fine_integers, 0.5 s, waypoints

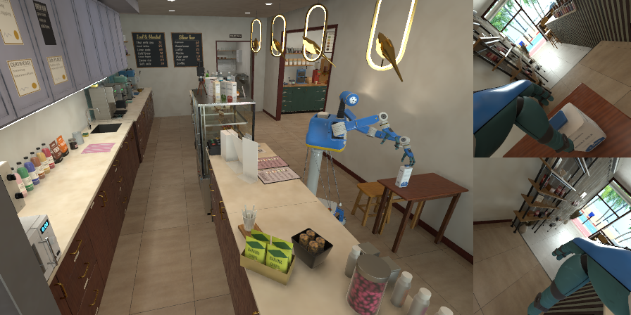R 476 -406 401, 0 0 -100, 86 -51 0, 96, tips 15 -12 123, 21 106 124, 4 106 125. L 701 151 70, 0 0 -100, -65 76 0, 85, tips 15 3 125, 21 -97 126, 4 -97 126. Base. Camera 293 -2530 1099, -43 80 -41, 88 48 0
47626,-40578,40075,27272,15552,51,9600,1503,-1200,12308,2122,10562,12426,404,10631,12533,70101,15145,7015,-10803,29476,3,8494,1513,318,12473,2109,-9653,12573,355,-9698,12562,0,0,0

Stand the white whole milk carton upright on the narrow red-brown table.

47616,-40581,40073,27265,15544,44,9600,1500,-1198,12309,2123,10560,12426,403,10630,12534,61767,15172,13311,-10657,29540,-28,8536,1490,310,12467,2105,-9633,12576,358,-9706,12560,16,-33,-3
